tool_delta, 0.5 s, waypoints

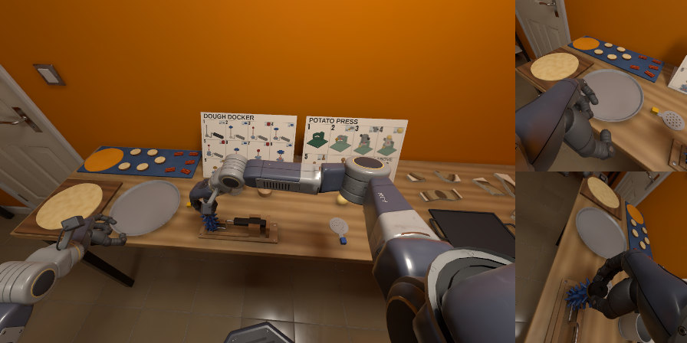R -168 551 360, 0 100 0, -94 0 35, 21, tips 15 29 124, 23 64 125, 7 66 125, -10 41 57, -22 40 52. L -397 525 275, 40 79 46, 75 1 -67, 29, tips 16 -16 107, 16 -77 107, 6 -44 74, -10 -40 66, -22 -39 60. Base. Head -12 46. Camera 695, 0 72 70, 100 0 0

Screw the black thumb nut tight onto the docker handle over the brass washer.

R500501501500501601484t502522493i499489497m499487495r500502498l500501499 L500500500500500500499t500500500i500500500m500500499r500500500l500500500 B500500500
